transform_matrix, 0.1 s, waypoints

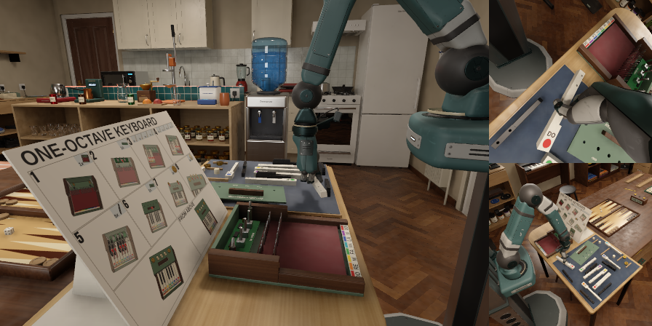R 393 27 65, 13 -59 -80, -16 78 -60, 0, tips 51 55 113, 21 51 123, 5 40 64. Base. Camera 254 828 341, 37 -89 -28, -92 -38 -1
matrix: -0.978 -0.163 0.130 0.393 -0.208 0.782 -0.588 0.027 -0.006 -0.602 -0.799 0.065; gripper: 0.000; thumb: 0.051 0.055 0.113; index: 0.021 0.051 0.123; middle: 0.005 0.040 0.064
base: 0.000 0.000 0.000

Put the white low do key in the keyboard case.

matrix: -0.962 0.221 -0.163 0.363 0.274 0.768 -0.579 0.118 -0.003 -0.601 -0.799 0.077; thumb: 0.049 0.055 0.113; index: 0.021 0.049 0.123
base: 0.000 0.000 -0.001
